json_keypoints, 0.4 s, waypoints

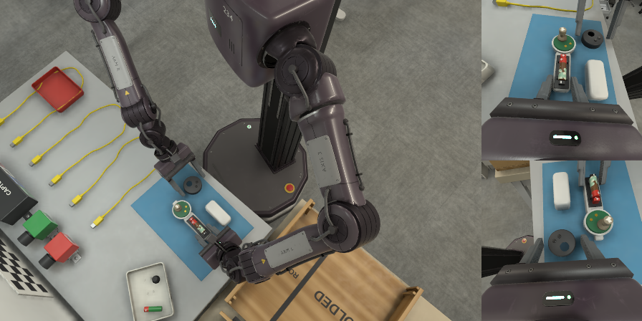R 347 141 876, -16 61 -77, 97 26 0, 75. L 385 298 872, 19 -74 -64, -97 -25 1, 35. Base. Camera 411 540 2033, -19 -31 -93, -86 51 1
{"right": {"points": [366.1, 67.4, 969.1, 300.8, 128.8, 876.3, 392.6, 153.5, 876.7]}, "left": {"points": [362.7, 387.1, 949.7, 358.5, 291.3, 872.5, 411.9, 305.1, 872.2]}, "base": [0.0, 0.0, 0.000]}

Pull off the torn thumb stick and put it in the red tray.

{"right": {"points": [386.5, 52.8, 1004.4, 340.1, 119.5, 911.9, 393.4, 133.8, 911.9]}, "left": {"points": [362.6, 386.8, 949.8, 375.6, 295.5, 872.4, 395.0, 300.5, 872.3]}, "base": [-0.1, 0.1, 0.000]}
